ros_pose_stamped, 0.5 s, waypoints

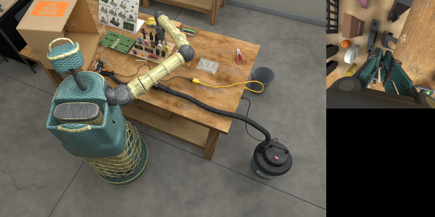R 790 -453 951, 0 0 -100, 91 -42 0, 11. Base. Camera -813 -590 2486, 50 6 -86, 2 -100 -6
pose: {position: {x: 0.7900, y: -0.4525, z: 0.9514}, orientation: {x: -0.841, y: -0.541, z: 0.000, w: 0.001}}
gripper: {position: 0.0107}
base: {forward: 0.0000, left: 0.0000, turn_left: 0.000}

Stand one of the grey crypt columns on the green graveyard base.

pose: {position: {x: 0.7937, y: -0.4384, z: 1.1457}, orientation: {x: -0.841, y: -0.541, z: 0.000, w: 0.000}}
gripper: {position: 0.0065}
